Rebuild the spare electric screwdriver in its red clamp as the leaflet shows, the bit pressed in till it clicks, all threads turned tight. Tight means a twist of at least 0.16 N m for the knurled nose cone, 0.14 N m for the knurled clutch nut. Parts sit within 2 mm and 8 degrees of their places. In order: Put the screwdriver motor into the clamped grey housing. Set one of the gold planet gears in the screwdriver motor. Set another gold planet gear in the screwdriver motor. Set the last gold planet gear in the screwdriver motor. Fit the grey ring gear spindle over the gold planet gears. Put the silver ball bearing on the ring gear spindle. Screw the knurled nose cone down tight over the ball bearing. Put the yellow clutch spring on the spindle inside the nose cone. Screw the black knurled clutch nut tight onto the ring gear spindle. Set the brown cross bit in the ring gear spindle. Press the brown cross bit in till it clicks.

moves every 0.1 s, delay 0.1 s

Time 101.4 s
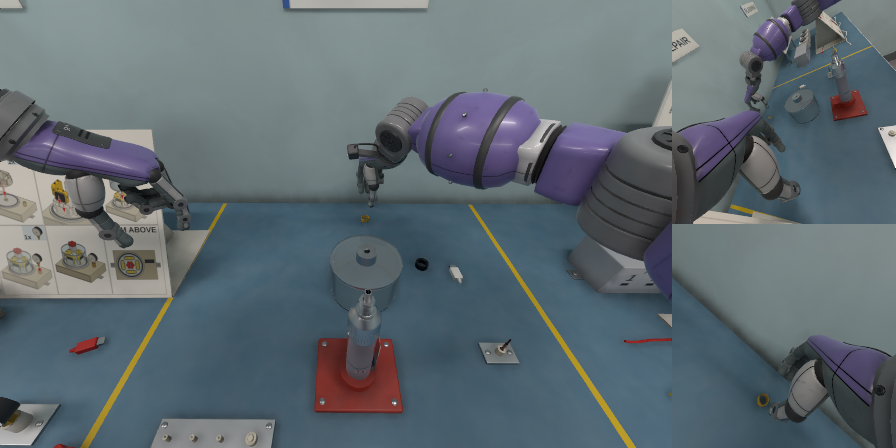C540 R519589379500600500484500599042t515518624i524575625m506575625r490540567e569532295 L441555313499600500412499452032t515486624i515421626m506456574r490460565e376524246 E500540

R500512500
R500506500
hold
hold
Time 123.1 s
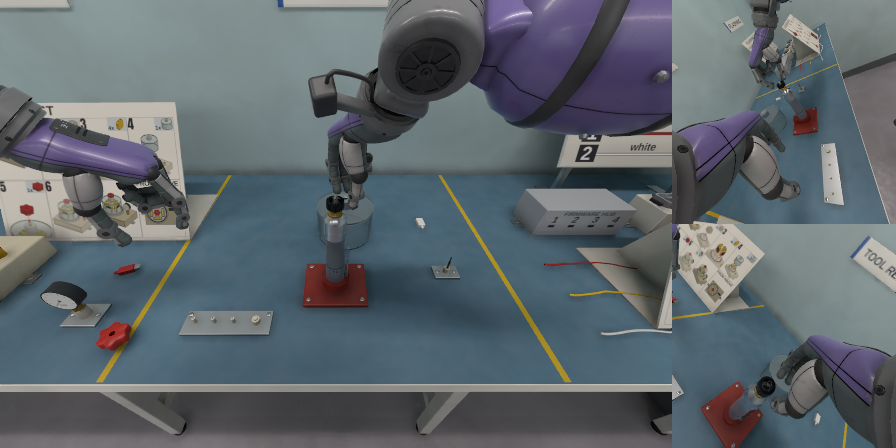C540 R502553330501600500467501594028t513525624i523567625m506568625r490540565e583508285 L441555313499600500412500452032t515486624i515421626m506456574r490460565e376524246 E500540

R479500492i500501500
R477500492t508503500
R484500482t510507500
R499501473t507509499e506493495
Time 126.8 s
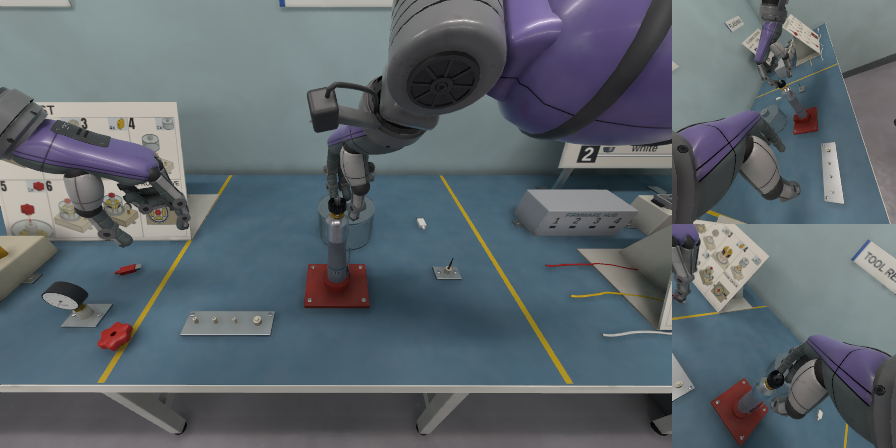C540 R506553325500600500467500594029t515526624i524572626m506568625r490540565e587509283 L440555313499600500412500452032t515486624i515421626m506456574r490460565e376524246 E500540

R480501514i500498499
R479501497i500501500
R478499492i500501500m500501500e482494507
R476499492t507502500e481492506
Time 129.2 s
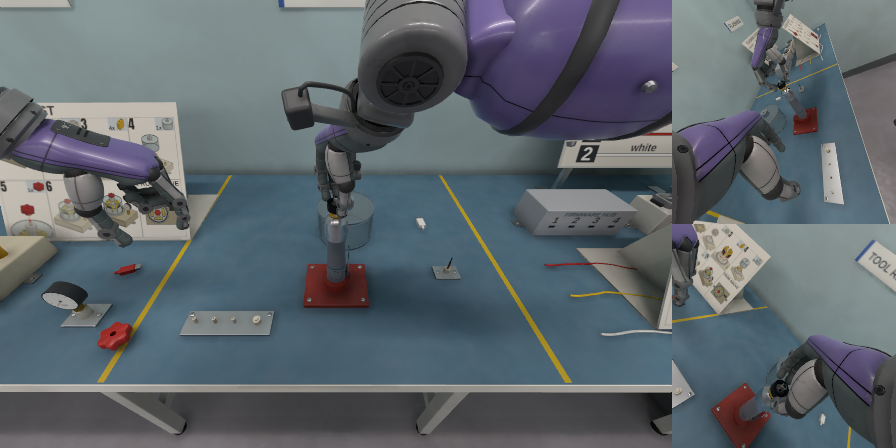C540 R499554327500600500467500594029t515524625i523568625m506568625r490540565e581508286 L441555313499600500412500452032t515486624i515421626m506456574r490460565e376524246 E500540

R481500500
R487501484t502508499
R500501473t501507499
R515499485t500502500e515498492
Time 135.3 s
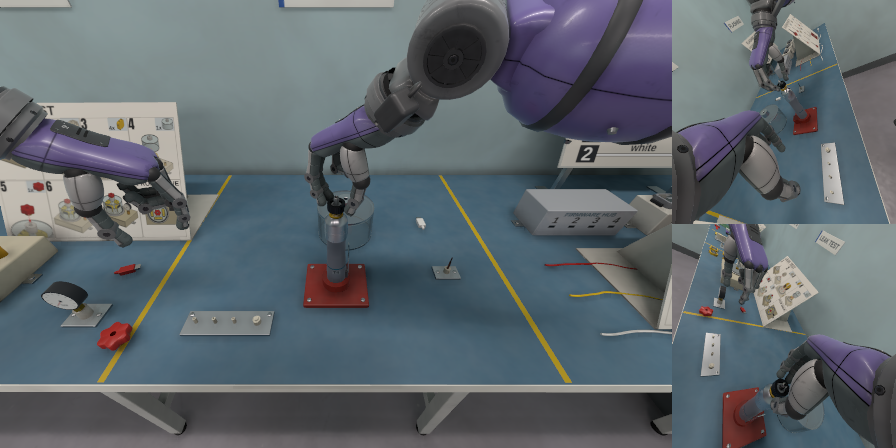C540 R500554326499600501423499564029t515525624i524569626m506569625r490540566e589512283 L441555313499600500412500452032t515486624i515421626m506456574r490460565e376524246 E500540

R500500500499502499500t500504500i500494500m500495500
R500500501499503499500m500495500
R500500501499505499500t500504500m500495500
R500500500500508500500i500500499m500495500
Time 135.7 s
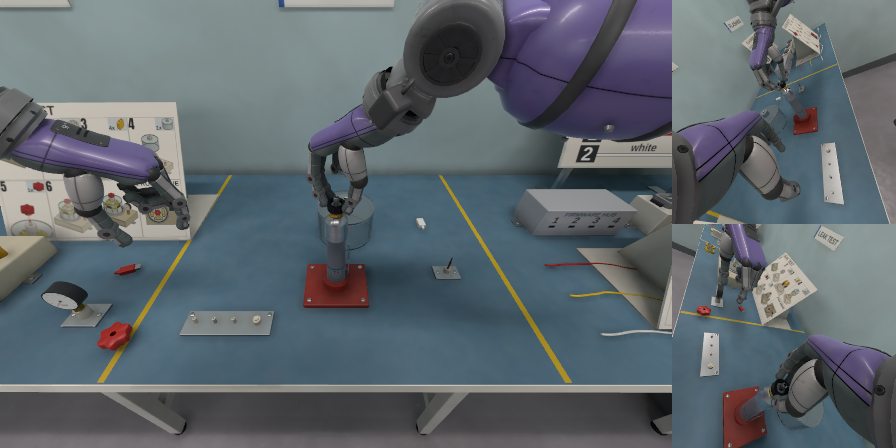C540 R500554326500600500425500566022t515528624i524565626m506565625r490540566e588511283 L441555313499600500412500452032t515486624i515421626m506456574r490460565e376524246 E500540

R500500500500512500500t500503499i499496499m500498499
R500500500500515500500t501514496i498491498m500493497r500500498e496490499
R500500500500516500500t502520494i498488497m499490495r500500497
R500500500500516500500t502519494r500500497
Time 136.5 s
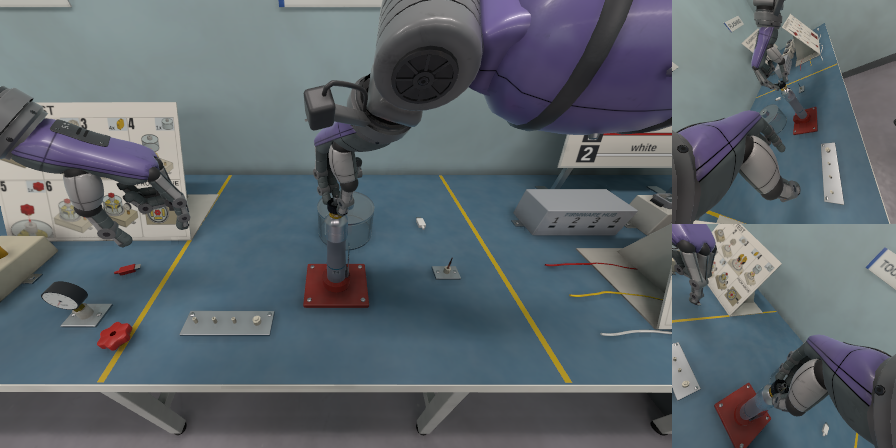C540 R500554326500600499462501593018t515530624i524563626m507563625r490540560e583504284 L441555313499600500412500452032t515486624i515421626m506456574r490460565e376524246 E500540

R500500500500516500500
R500500500500516500500t502520493r500501498
R500500500500516500500
R500500500500516500500e487491502
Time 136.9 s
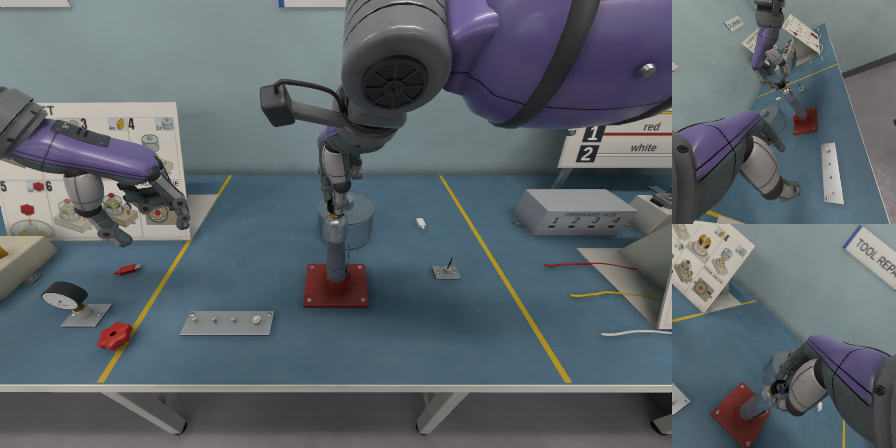C540 R500554326500600499485501599018t515530624i524563626m507563625r490541558e578501285 L441555313499600500412500452032t515486624i515421626m506456574r490460565e376524246 E500540

R500500500500516500500r500501498
R500500500500516500500
R500500500500516500500
R500500500500516500500r500501499
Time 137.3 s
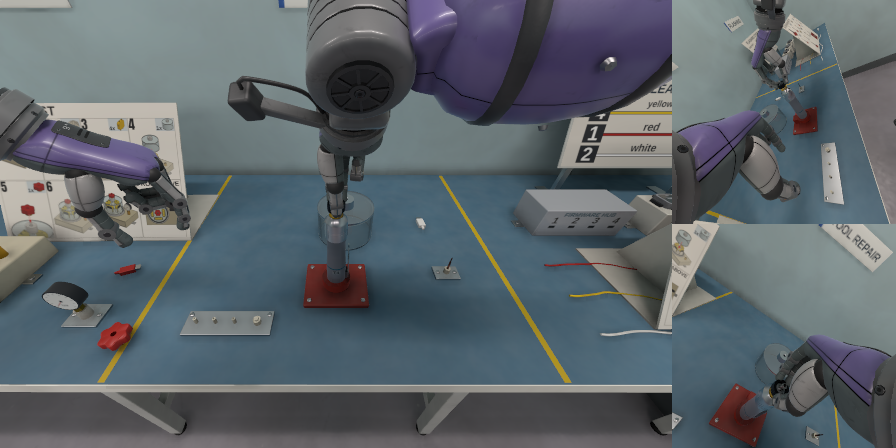C540 R500554326499600499507501600018t515530624i524563625m507562625r490542556e573499286 L441555313499600500412499452032t515486624i515421626m506456574r490460565e376524246 E500540

R500500500500516500500
R500500500500516499500e483492501
R500500500500516499500
R500500500500516500500
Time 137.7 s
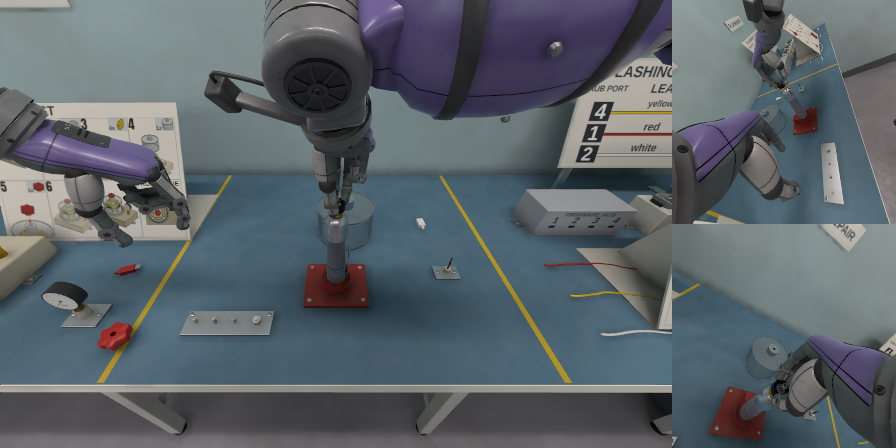C540 R500554326500600499534501594018t515530624i524563625m507562625r490543555e565496287 L441555313499600500412499452032t515486624i515421626m506456574r490460565e376524246 E500540

R500500500500516500500
R500500500500516500500
R499500500500516500500
R500500500500516500500
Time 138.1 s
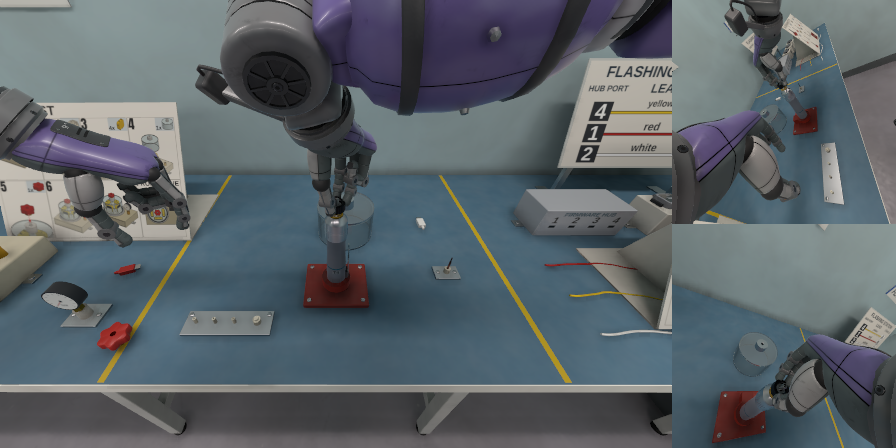C540 R500554326499600500556501583018t515530624i524563625m507562625r490543555e559495289 L441555313499600500412500452032t515486624i515421626m506456574r490460565e376524246 E500540

R500500500500516500500
R500500500500516500500
R500500500500516500500e486498500
R500500500500516500500
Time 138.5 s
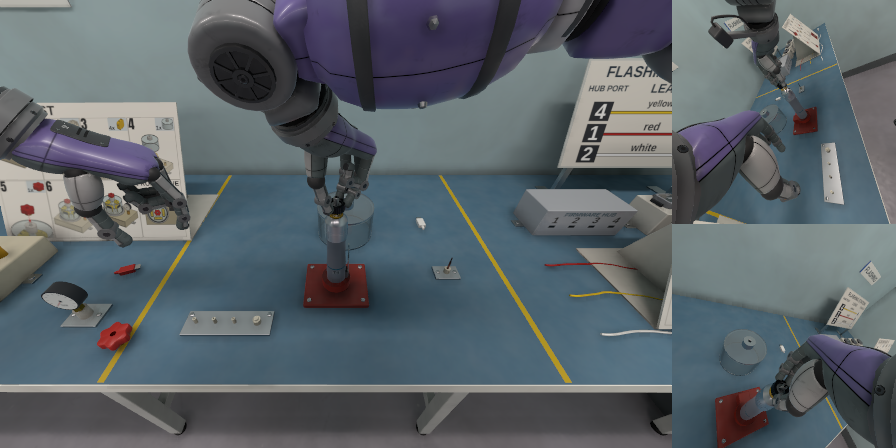C540 R500554326499600500574501567018t514530624i524563625m507562625r490543555e553495289 L441555313499600500412499452032t515486624i515421626m506456574r490460565e376524246 E500540

R500500500500516500500
R500500500500516500500t504520493i499489497
R500500500499516500500
R500500500500515500500
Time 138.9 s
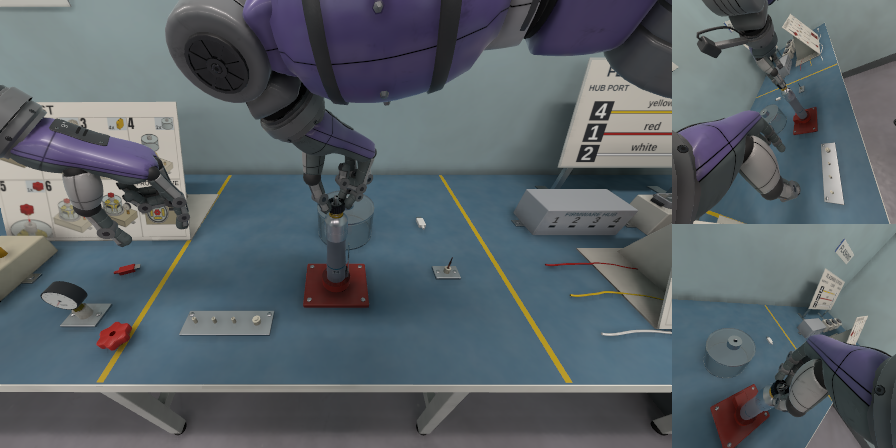C540 R500554326499600500588501547018t514530624i525562626m507563625r490543555e548496290 L441554313499600500412500452032t515486624i515421626m506456574r490460565e376524246 E500540

R500500500500509500500
R500500500500503500500t505522493m499490496
Rt506525491i497488496m499488495
Rt506528489i497487495m499487494
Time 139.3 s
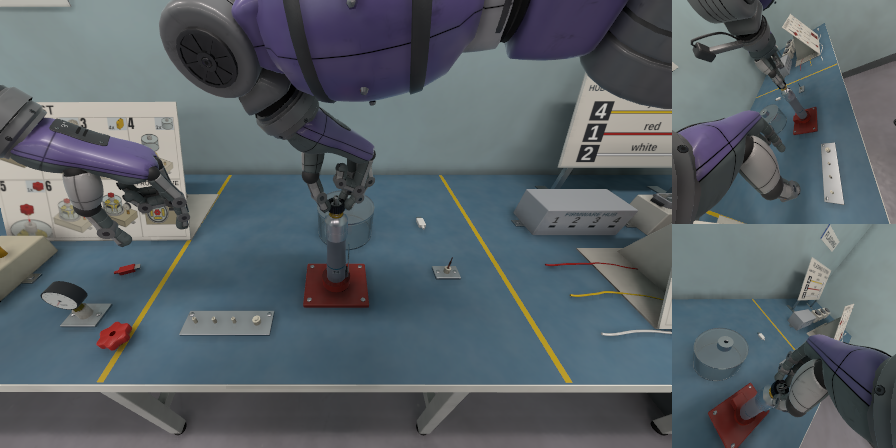C540 R500554326499600500592501540017t515530624i525562626m507562625r490543555e546497290 L441554313499600500412500452032t515486624i515421626m506456574r490460565e376524246 E500540

R500500500500501500500t506529489i496486495m499486494
R500500501500505500500
R500500501500509500500t506529488
R500500500500507500500
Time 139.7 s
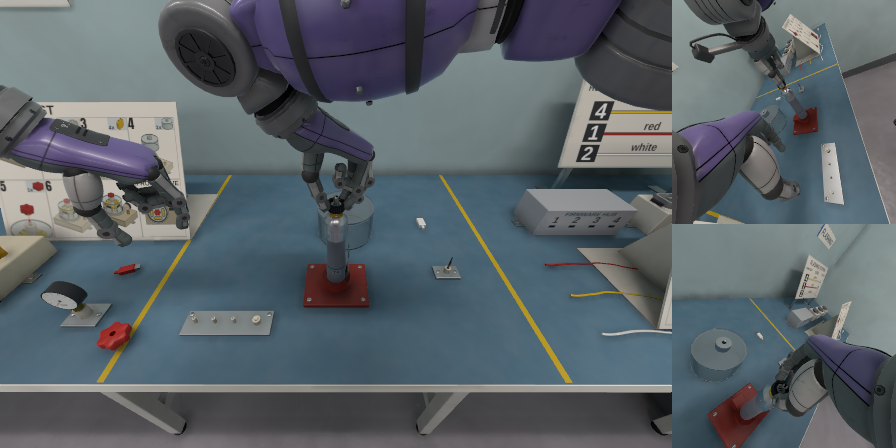C540 R499554326499600500593501536017t515530624i523562626m506562625r490543555e545497290 L441554313499600500412500452032t515486624i515421626m506456574r490460565e376524246 E500540

hold
hold
R500500500500505500500e494494497
R500500500500509500500e490490495
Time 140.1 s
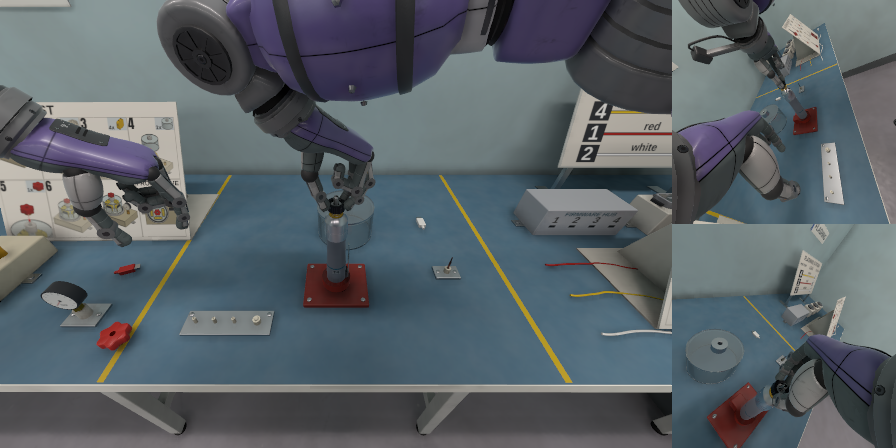C540 R499554326499600500596501529017t515530624i523562626m506562625r490543555e543496290 L441554313499600500412500452032t515486624i515421626m506456574r490460565e376524246 E500540

R500500500500507500500
hold
hold
R500500500499505500500
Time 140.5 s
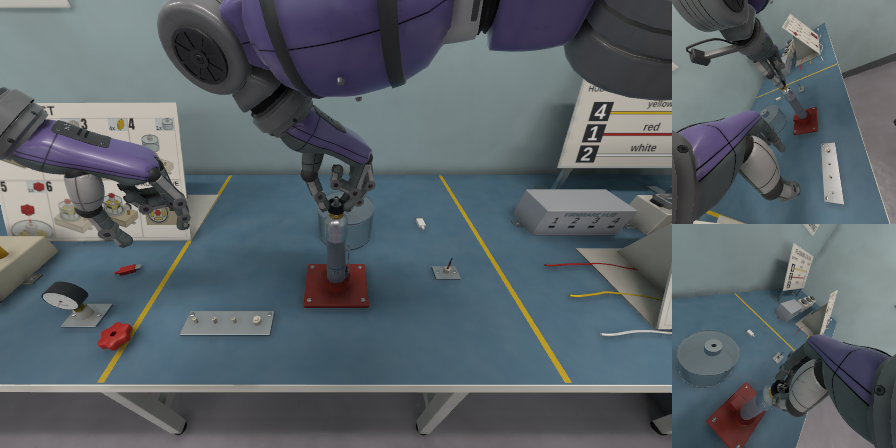C540 R499554326499600500597501524017t515530624i523562626m506562625r490543555e542495289 L441555313499600500412499452032t515486624i515421626m506456574r490460565e376524246 E500540

R500500500500509500500
R500500500500507500500
hold
hold
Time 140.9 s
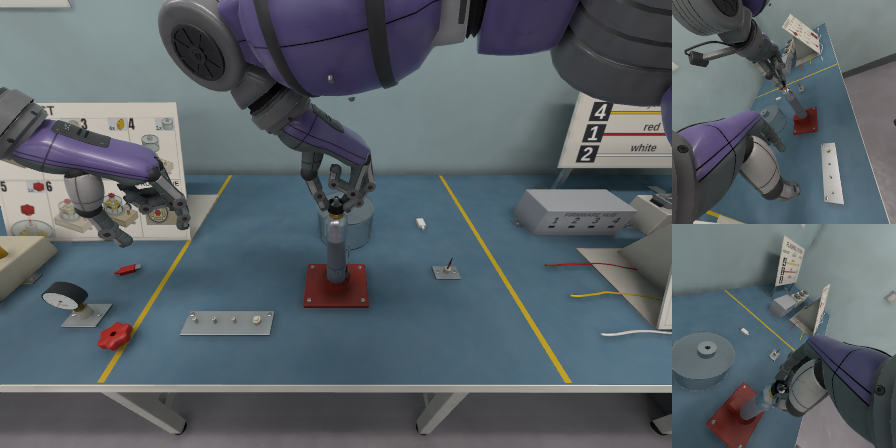C540 R499554326499600500599501515017t514530624i523562626m506562625r490543555e540496290 L441555313499600500412500452032t515486624i515421626m506456574r490460565e376524246 E500540

R500500500500498500500t505522492i499489496m499490495
R500500500500496500500t502508498i500496499m500496499
R500500500500492500500t500499500i500501500m500501500
R500500500500486500500t500499500i499501500m500501500
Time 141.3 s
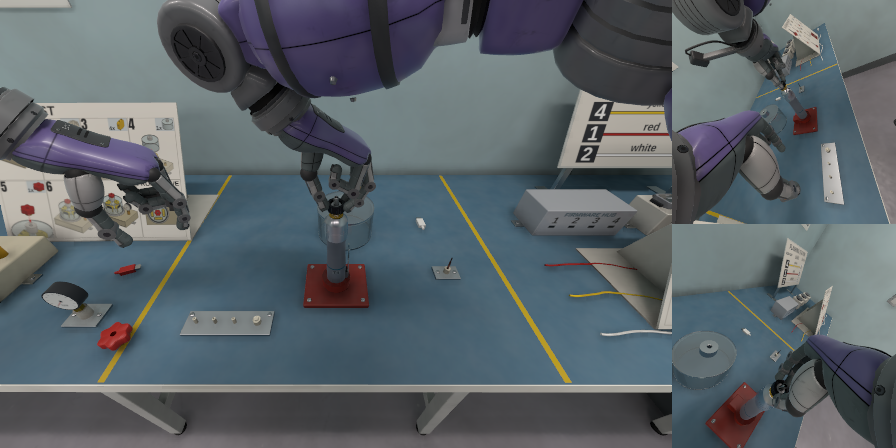C540 R499554326499600500598501522020t515529624i524563626m506563626r490543555e541496290 L441555313499600500412500452032t515486624i515421626m506456574r490460565e376524246 E500540

R500500500500475500500t500499500i499502500m500502500e516492496
R500500500500464500500t499498500i499502500m500502500
R501500500500458500500t499495500i500505500m500505500r500499502
R501500500500457501500t500496500m500505500r500499505e536496495
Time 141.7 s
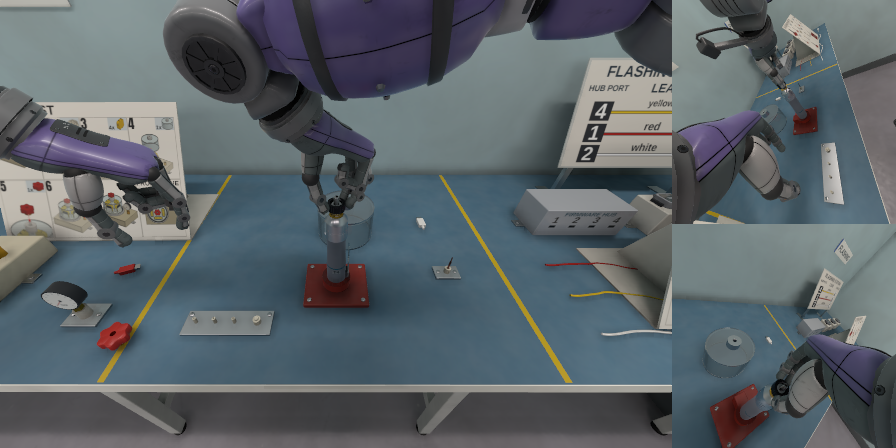C540 R500554326500600500575500566026t514526624i523567626m506567626r490542556e551493288 L441555313500600500412500452032t515486624i515421626m506456574r490460565e376524246 E500540

R500500500500458501500t500498500i500502500m500503500r500499505
R500499500500457500500r500499506e542514500
R501500500500457500500r500499505
R502501500500458500500t501501500r500499504
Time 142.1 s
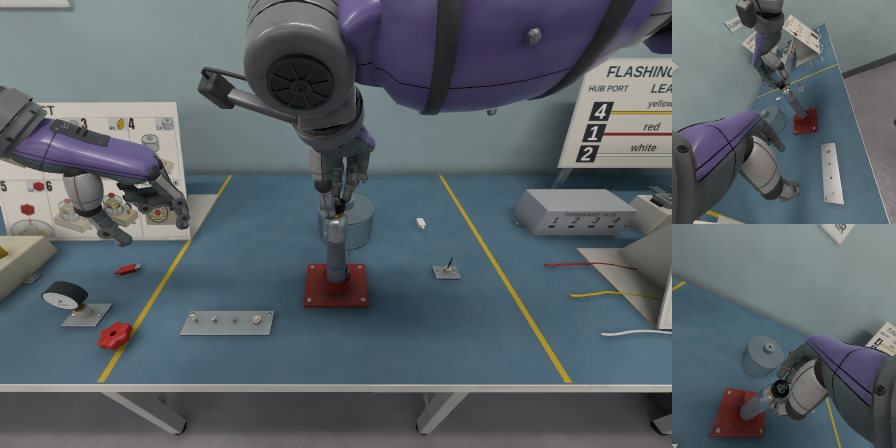C540 R500554326500600499521501598031t514524624i523569626m506570626r490541563e569497287 L441555313500600500412500452032t515486624i515421626m506456574r490460565e376524246 E500540

R501500499500462500500r500500503
R500500500500468500500
R500500501500481500500r500500501
hold
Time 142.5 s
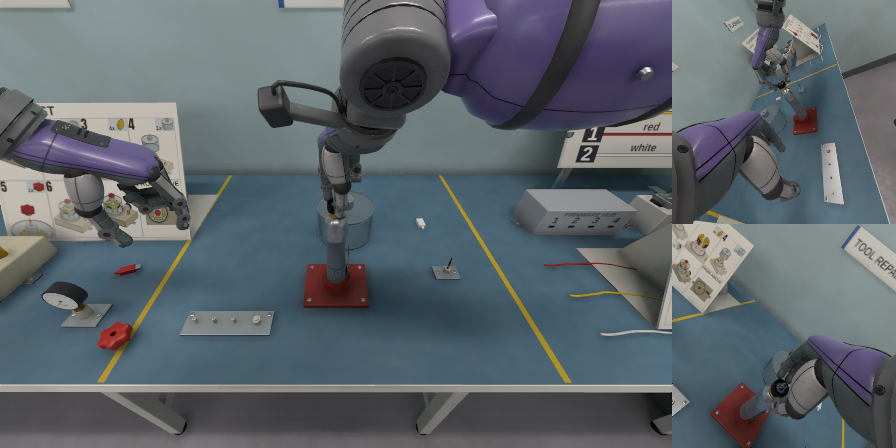C540 R500554326500600500476501597030t515525624i523569626m506570626r490541566e580503285 L440555313499600500412500452032t515486624i515421626m506456574r490460565e376524246 E500540

hold
hold
R500500499500502500500t500502500i500495499m500496499e499496499
R500500499500503500500t500504500i500493499m500494499e497495499
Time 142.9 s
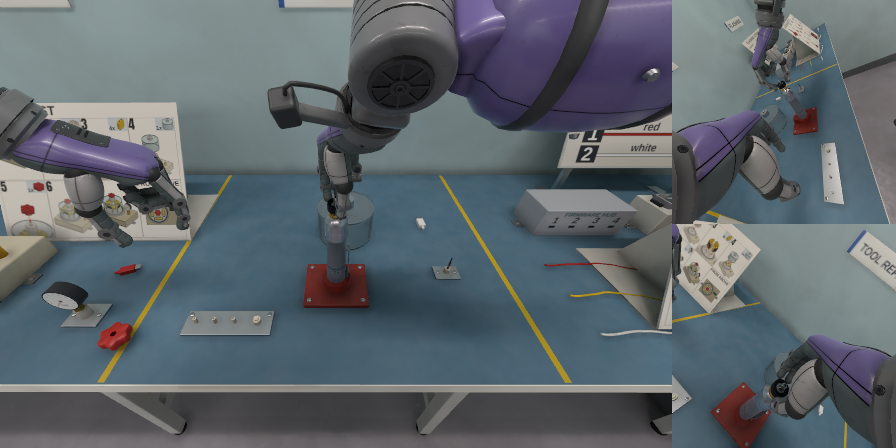C540 R500554326500600499476501597028t515525624i523568626m506569625r490540566e580503285 L440555313499600500412500452032t515486624i515421626m506456574r490460565e376524246 E500540

R500500499500505500500t500504500i500494500m500495500
R500500500500508500500t500504500i500501500m500496500
R500500500500512500500t500504500m500501500
R500500500500515500500t500505499i499495499m500497499
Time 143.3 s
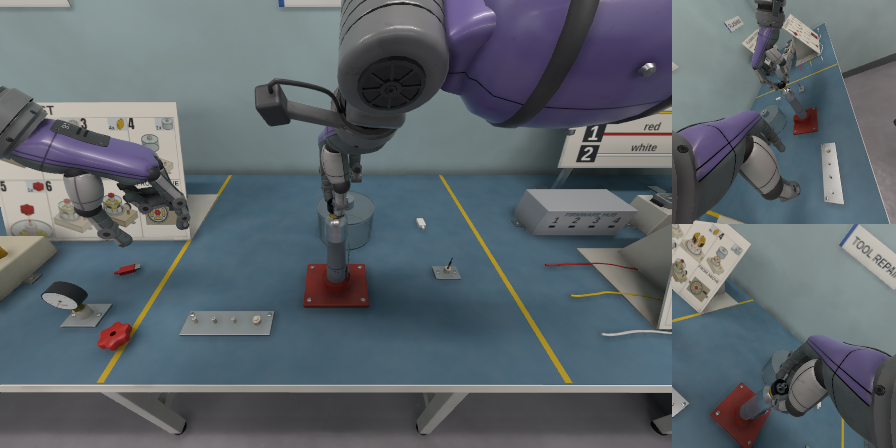C540 R500554326500600499488501599022t515529624i524566626m506565625r490540566e577501285 L441555313499600500412500452032t515486624i515421626m506456574r490460565e376524246 E500540

R500500500500516500500t502516495i499487497m500491497r500500497
R500500500500516500500t503523492i498484496m499487495
R500500500500516500500r500500497e485492502
R499500500500516500500t505524491i497485495r500500497
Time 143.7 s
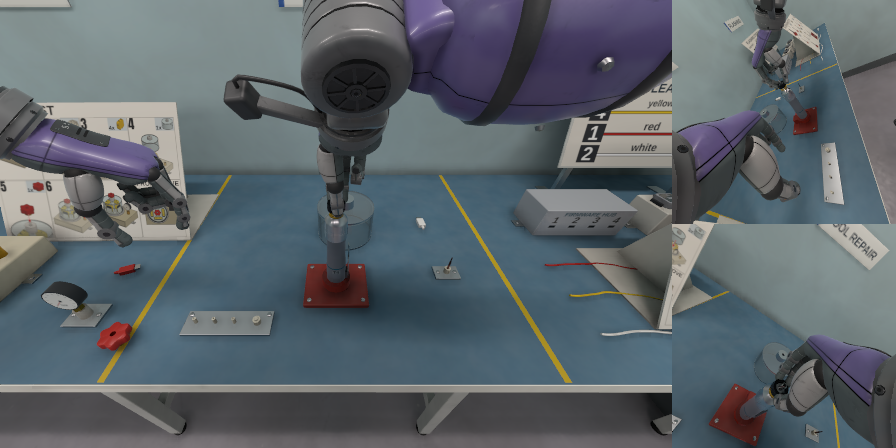C540 R500554326499600500512501599017t512530624i524563626m506562625r490540563e571498286 L441555313499600500412499452032t515486624i515421626m506456574r490460565e376524246 E500540

R500500500500516499500t507526490m500489495r500500497
R500499499500516499500t508529488i497484494m500487494r500500497
R500499500500516500500t509531486i497482493m500485493r500500497
R501500500500516500500t509533486i497481493m500484493
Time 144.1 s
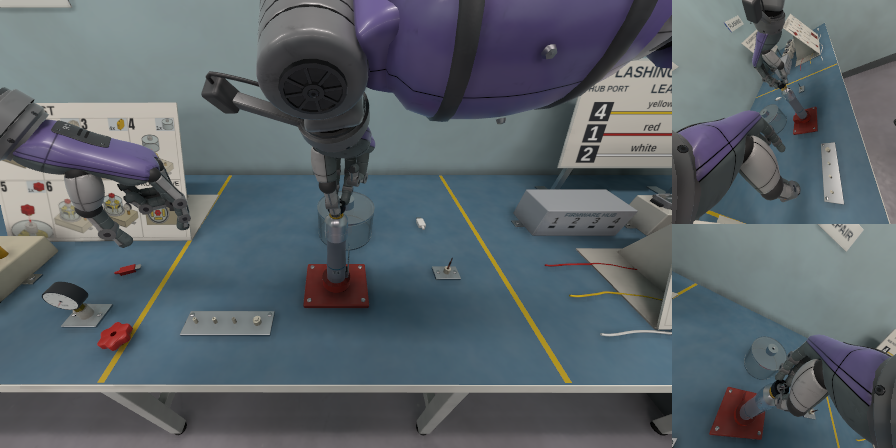C540 R499554326500600500533500595016t512531624i524562626m506563625r490540560e566497288 L441555313499600500412499452032t515486624i515421626m506456574r490460565e376524246 E500540

R501500500500512500500t510532486r500501498
R500499499500508500500t511533485i496483493r500501498
R500500499500506500500
R500500500500505500500t512533485i495483493m498483492r500501499
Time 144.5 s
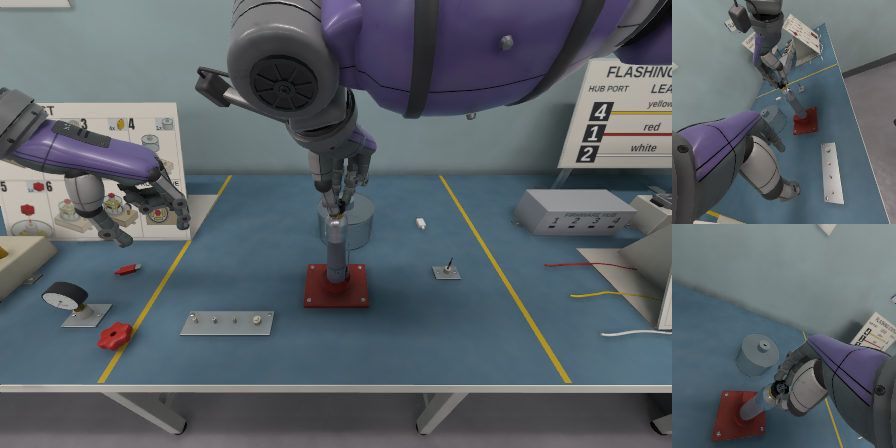C540 R500554326500600500547500588016t511532624i526561625m508563625r490541557e562496288 L441555313499600500412499452032t515486624i515421626m506456574r490460565e376524246 E500540

R501499500500506500500e494496499
R501500499500506500500t514533485r500501499
R500500499500506500500
R500500499499506500500
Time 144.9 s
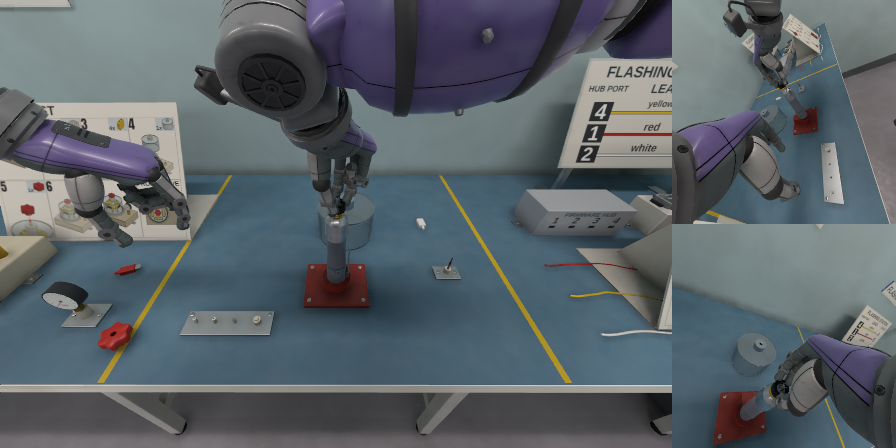C540 R500554326500600500554500584016t511531624i525561625m507563625r490543556e560495288 L441555313499600500412500452032t515486624i515421626m506456574r490460565e376524246 E500540

R500500500499505500500
R501500500500506500500
R501500499500506500500t514533485i496482493m498482492
R500500499500506500500
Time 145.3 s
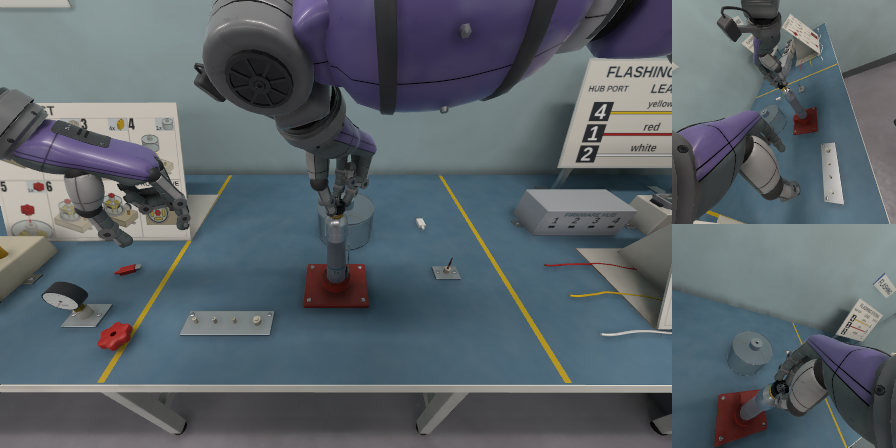C540 R500554326500600500561500579016t512531624i525561625m507563625r490543556e557496289 L441555313499600500412500452032t515486624i515421626m506456574r490460565e376524246 E500540

R500500500500506500500t515534484
R500500500500506500500
R500500500500506500500
R500500500500499500500
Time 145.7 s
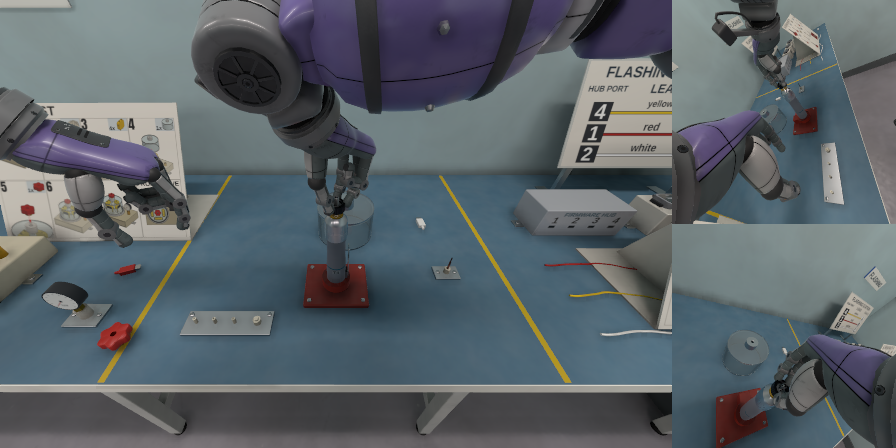C540 R499554326500600500567500574016t515531624i526561625m507563625r490543556e555496289 L441555313499600500412500452032t515486624i515421626m506456574r490460565e376524246 E500540

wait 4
Rt510527489i496485494m499486494
R500499500t504511497i498494498m500495498
Rt500499500i500501500m500501500
R500499500t500499500i500501500m500501500
